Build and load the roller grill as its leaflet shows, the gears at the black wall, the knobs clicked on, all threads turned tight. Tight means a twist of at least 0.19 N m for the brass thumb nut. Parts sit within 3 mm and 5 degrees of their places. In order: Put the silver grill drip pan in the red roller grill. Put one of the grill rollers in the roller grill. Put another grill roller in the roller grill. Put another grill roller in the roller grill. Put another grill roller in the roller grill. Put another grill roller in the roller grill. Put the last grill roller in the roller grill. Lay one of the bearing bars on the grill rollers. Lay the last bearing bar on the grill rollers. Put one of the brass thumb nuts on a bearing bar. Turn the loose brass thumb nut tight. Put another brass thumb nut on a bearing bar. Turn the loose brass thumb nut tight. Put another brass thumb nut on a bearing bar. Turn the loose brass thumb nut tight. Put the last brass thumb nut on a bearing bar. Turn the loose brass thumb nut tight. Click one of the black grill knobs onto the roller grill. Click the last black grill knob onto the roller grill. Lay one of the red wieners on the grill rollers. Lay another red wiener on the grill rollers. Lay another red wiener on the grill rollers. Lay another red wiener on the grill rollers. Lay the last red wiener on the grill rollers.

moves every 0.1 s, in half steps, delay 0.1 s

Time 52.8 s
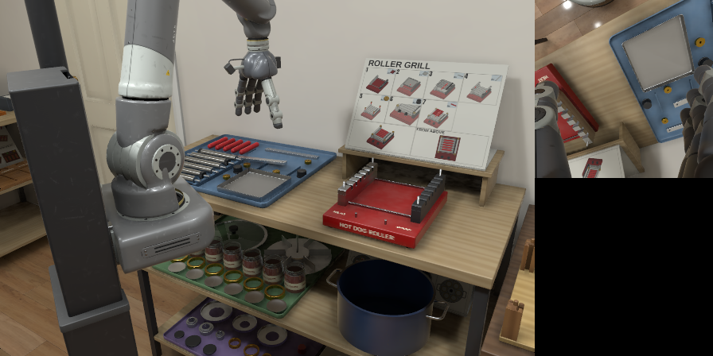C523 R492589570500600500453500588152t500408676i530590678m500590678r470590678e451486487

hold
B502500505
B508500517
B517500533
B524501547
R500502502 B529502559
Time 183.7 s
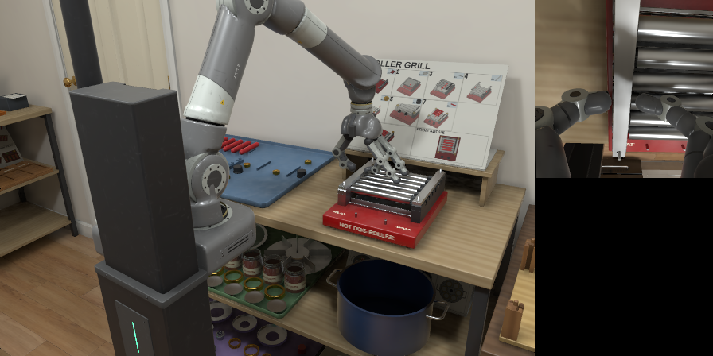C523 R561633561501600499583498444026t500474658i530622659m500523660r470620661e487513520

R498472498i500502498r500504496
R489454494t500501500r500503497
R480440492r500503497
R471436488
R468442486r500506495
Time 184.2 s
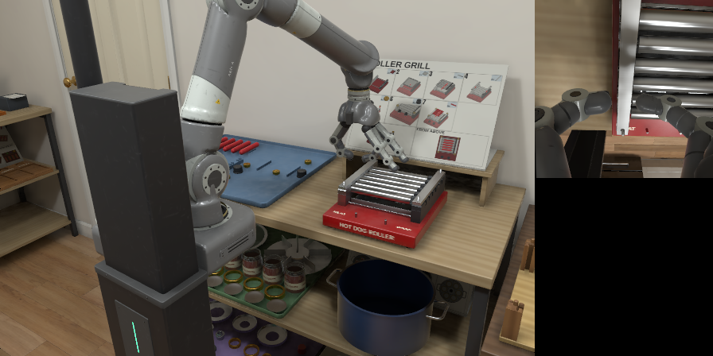C523 R558621560502600499583498444026t500474658i530624657m500523660r470618663e482510516

R473456489r500507494
R482472494
R493488497
hold
R500500500
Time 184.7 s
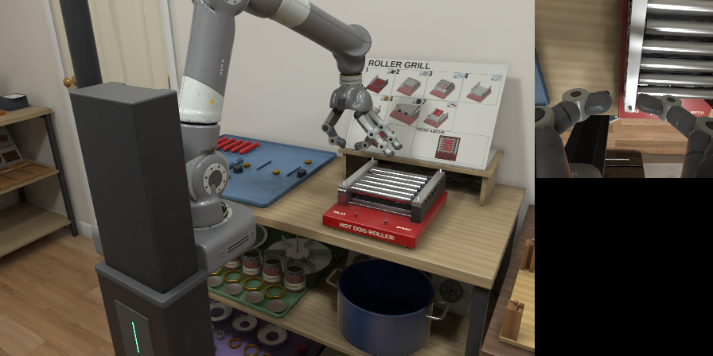C523 R553613558501600499583498444026t500474658i530625657m500523660r470624657e475507509

hold
hold
Rt500492508m500508507
Rt500473519m500528518
Rt500449520m500552519
Rt500444511m500557510
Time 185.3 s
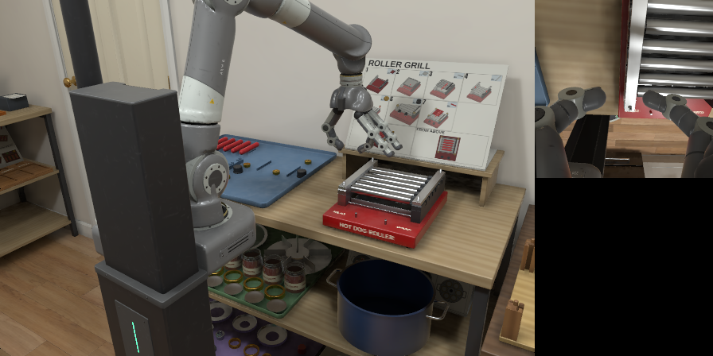C523 R553613558501600499583498444056t500460671i530625657m500540673r470624657e475507509

Rt500460502
Rt500478498m500520497
Rt500488497
Rt500494498m500502499
Rt500501499m500496500
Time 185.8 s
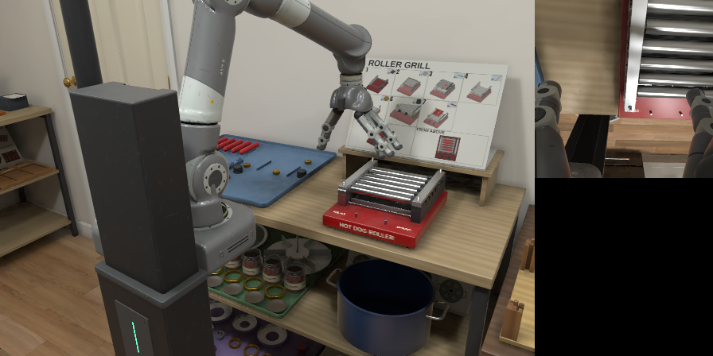C523 R553613558501600499583498444152t500409677i530625657m500590678r470624657e475507509

R495500505500496500500t500511499m500488500
R488500513500490500500m500488500
R482500522500482500500t500510499m500490499
R476500530500476500500t500508499m500490499
R469500537500472500500t500507500m500489500
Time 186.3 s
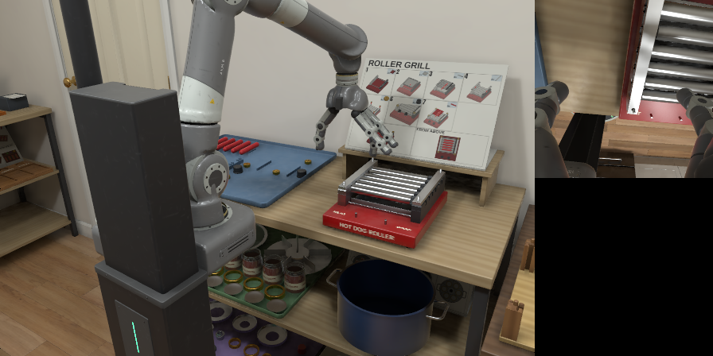C523 R550613562501600499588499452132t500421676i530625657m500576678r470624657e475507510

R462500543500466500500t500506500m500488500
R454500551500458502500t500507500m500487500
R449502558500454502500t500507500m500488500
R448504562500452500500t500508500m500488500
R446506563500450500500t500508499m500488500
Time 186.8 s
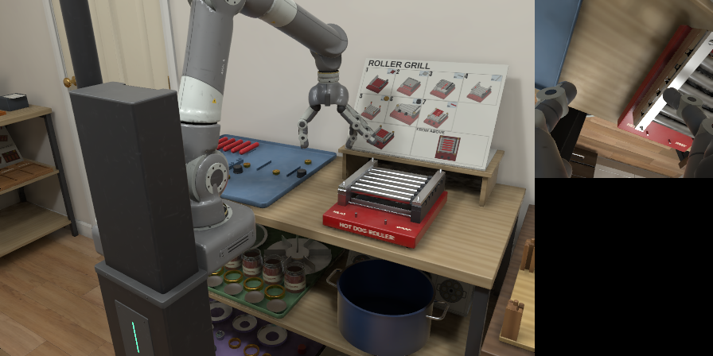C523 R537613577501600499600499493102t500431676i530625657m500556678r470624657e473507512

R446508563500452502500t500509500m500488500
R446510563500452502500t500509500m500488500
R448512562500452502500t500510500m500488500
R446512563502450502500t500510500m500488500
R445518561502450502500t500510500m500488500
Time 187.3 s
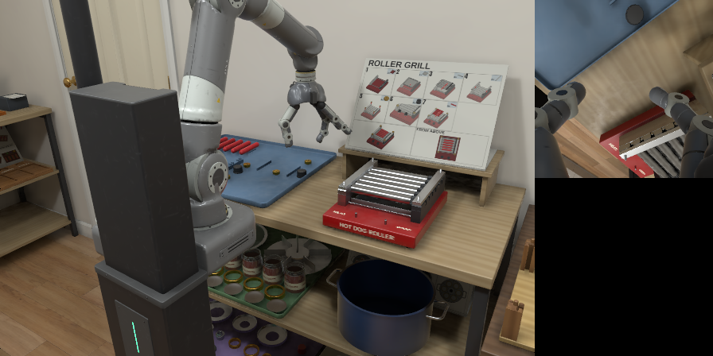C523 R524616593500600499594500535075t500442676i530625657m500540678r470624657e473508517

R447522560502452500500t500510500m500490500
R449528560500454500500t500512500m500495500
R450534556500456502500t500512500m500496500
R454544553500458502500t500512500m500498500e516520537
R459550548502462500500t500512500
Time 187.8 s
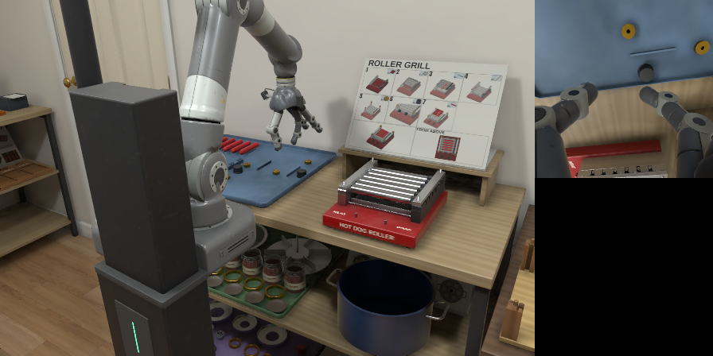C523 R510624610500600499568501573048t500457676i530625657m500529678r470625657e475512527

R466550542502468500500t500503499m500496499
R469548535502472502500t500510497i500496504m500483495r500498502
R477546525502480502500t500505500i500501500m500501500r500500499
R485542515500486500500t500510498i500497503m500490497r500498501
R491532508t500502501i500501499m500509502r500502498
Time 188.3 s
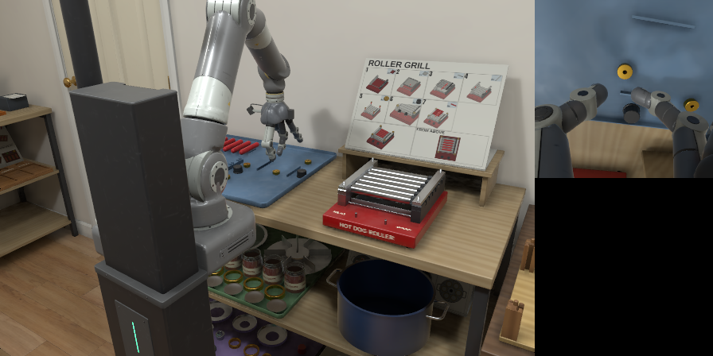C523 R502637620499600499547501588029t500469675i530624658m500521676r470622659e478518537

R497522505502498500500t500500501m500506502r500505496
R500510500r500505496
Ri500502498m500504501r500504496
R500500500r500501499
Ri500503497r500501499
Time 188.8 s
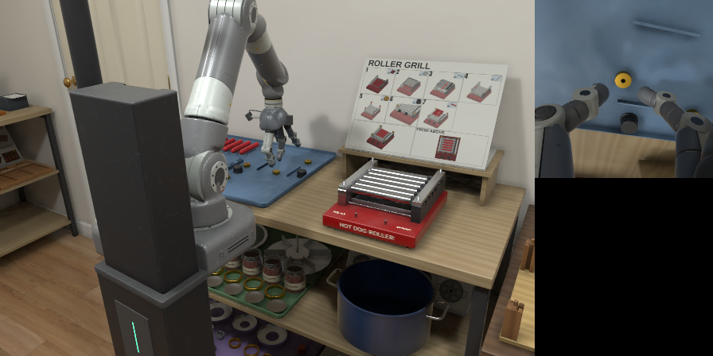C523 R501641621500600500545500589035t500470676i530622659m500528678r470623659e479520540

R500502500r500503497
R500510500r500503497
R500522500
R500534500
R500540500
R500534498
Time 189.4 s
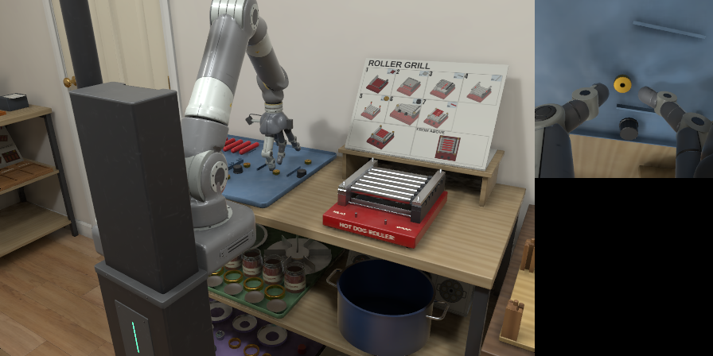C523 R501646621500600500545500589035t500470676i530622659m500528678r470623659e480521542

R500524500
R500512500
hold
hold
Rt500505500i500502498m500496500r500502498
hold
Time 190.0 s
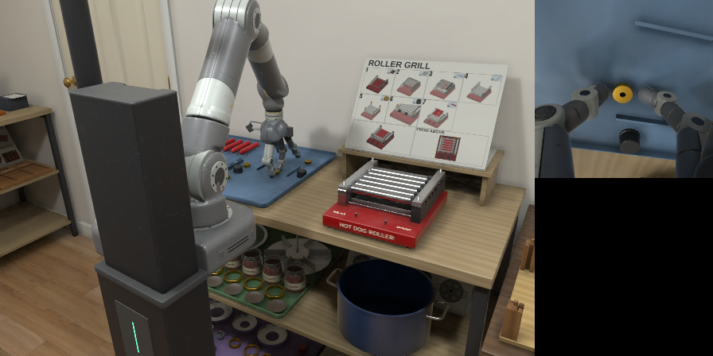C523 R501651621500600500545500589035t500470676i530622659m500528678r470622659e481523544

Rm500496500
Rt500505500m500496500
Rt500505500m500496500
Rt500505500m500496500
Rt500505500m500495500
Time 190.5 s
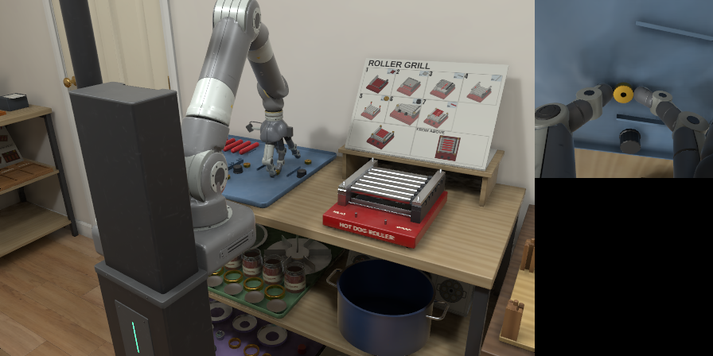C523 R501651621500600499545501589024t500475676i530621660m500522678r470621660e481523544

Rt500502499m500497499
Rt500506497i500501499m500490496r500500499
Rt500511496i500496503m500484494r500496503
Rt500512496i500493506m500484494r500493506
Ri500492506m500484494r500494505
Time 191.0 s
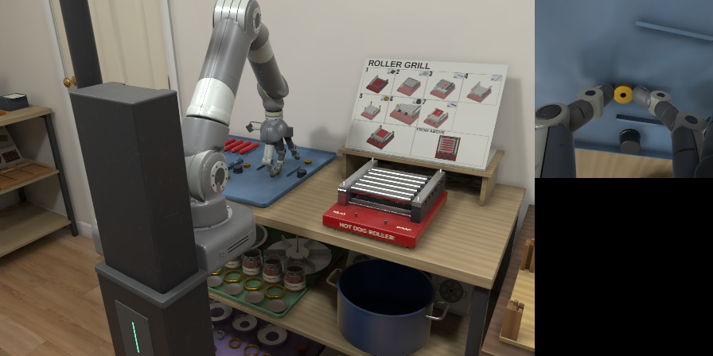C523 R501651621500600500545501589020t500476675i530617664m500520677r470616664e481523544

Ri500494504r500495503
Rr500496503
Ri500495503r500497502
R502492500i500493504
R502476500500498500500
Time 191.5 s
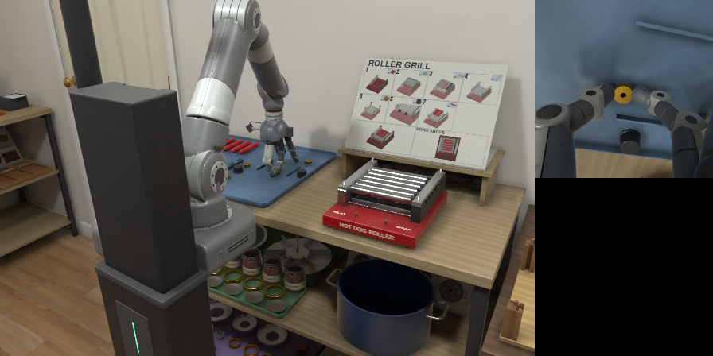C523 R501651621500600500545501589020t500477675i530608670m500520677r470608671e481523544

R509462486500488500500i500494503
R521456465500470500500i500495503r500499501
R533456444500454500500i500495503
R542458430500442500500
R546462421500434500500i500498501r500500499
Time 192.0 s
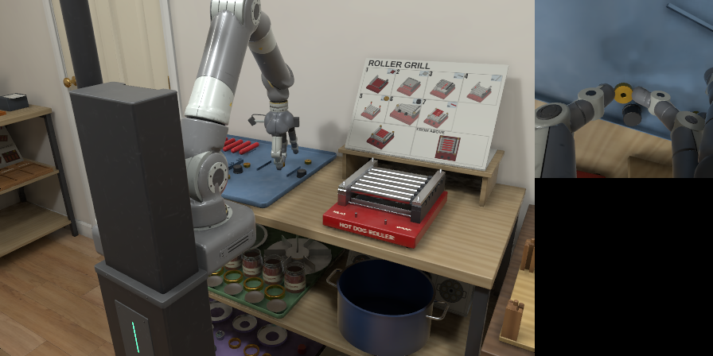C523 R507641612500600500519500598020t500477675i530600675m500520677r470607671e481518535

R548464418498432500500
R548466418498432500500
R548468418498434500500
R551470412498436500500
R557472404498436500500
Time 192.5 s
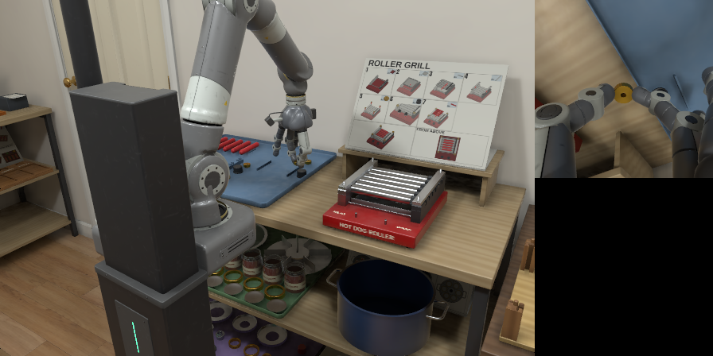C523 R521630586500600500451500587020t500477675i530598675m500520677r470602674e479508513

R560474399498440500500
R560476399498448500500
R560480399498458500500
R560484397498468500500
R558490400498476498500
